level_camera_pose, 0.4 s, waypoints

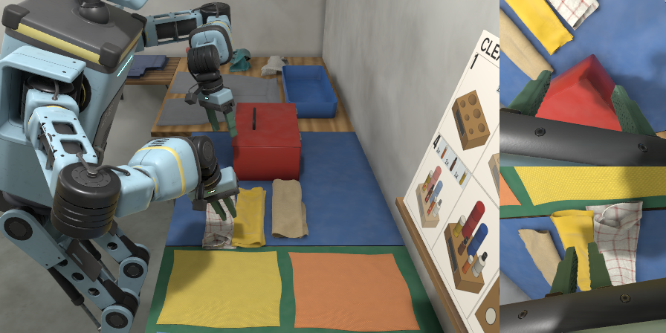R -53 673 985, 32 91 24, -94 34 -1, 15. L -74 591 1283, 23 97 -2, -61 16 78, 77. Base. Camera 769, 0 48 87, 100 0 0
R487668496532591524406534499015 L482648571523597498439516578077 B500500500

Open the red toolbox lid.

L479648581521598498471508595091
